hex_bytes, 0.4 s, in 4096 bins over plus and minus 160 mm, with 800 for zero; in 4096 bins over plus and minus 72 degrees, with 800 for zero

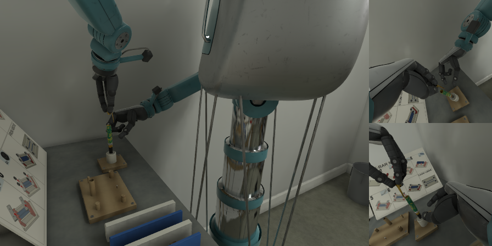R -205 276 656, -13 46 -88, -99 0 14, 9, tips 15 30 124, 15 64 125, 7 43 74. L -207 176 612, 0 100 1, 58 1 -81, 2, tips 15 -36 124, 24 -53 125, 7 -54 126. Base. Camera 1157, 1 33 94, 100 -3 0

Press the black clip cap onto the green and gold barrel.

800800800800800800E7E8008008008008008008008008007E38078F184C7B5800FF1800800800800800800800800800800800800
